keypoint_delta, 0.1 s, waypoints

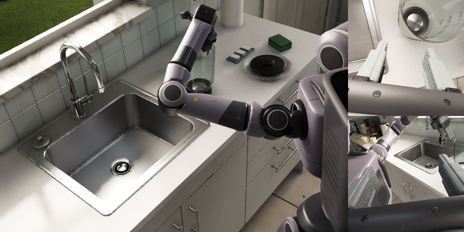R 520 699 1199, -98 7 -20, -20 2 98, 94. L 14 834 1316, -14 90 41, 88 -7 47, 56. Camera 1085, -5 64 76, 100 8 0

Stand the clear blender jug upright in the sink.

R500500500 L480507528495500496507499502
